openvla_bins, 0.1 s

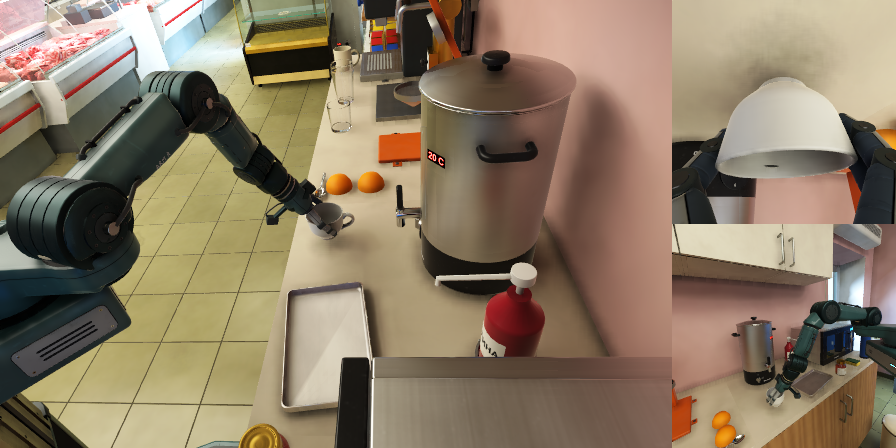R -23 -8 983, 62 49 61, -31 -57 76, 73, tips 0 -44 123, 10 43 123, -10 43 123. Camera 672, -13 -77 -63

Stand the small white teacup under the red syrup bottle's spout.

129 126 112 129 134 133 140 128 127 128 128 129 128 128 128 128
